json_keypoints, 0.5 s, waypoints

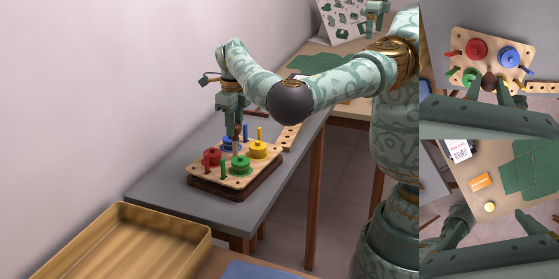R 382 -401 224, 0 0 -100, 14 -99 0, 110. L 386 422 142, 1 0 -100, 14 -99 0, 32. Base. Camera -338 1256 705, 62 -63 -47, -73 -68 -5
{"right": {"points": [381.5, -400.3, 344.3, 372.4, -336.5, 224.0, 391.0, -465.2, 224.6]}, "left": {"points": [385.5, 421.9, 262.1, 389.7, 396.5, 142.0, 382.4, 447.7, 142.1]}, "base": [0.0, 0.0, 0.000]}

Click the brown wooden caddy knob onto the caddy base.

{"right": {"points": [382.5, -399.7, 344.0, 373.2, -336.0, 223.7, 391.8, -464.6, 224.3]}, "left": {"points": [385.9, 422.1, 253.9, 388.8, 402.4, 133.9, 383.2, 441.9, 133.9]}}
